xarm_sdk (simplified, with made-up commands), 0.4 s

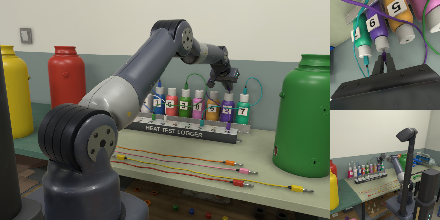R 854 -202 203, 74 -19 -64, 25 97 0, 12. Base. Camera -308 -289 375, 92 31 -25, 32 -95 2
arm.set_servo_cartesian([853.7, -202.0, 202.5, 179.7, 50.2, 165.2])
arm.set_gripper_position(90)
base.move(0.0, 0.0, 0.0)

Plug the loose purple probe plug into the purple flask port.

arm.set_servo_cartesian([853.0, -201.9, 178.6, 180.3, 48.6, 165.6])
arm.set_gripper_position(0)
base.move(0.0, -0.1, 0.0)
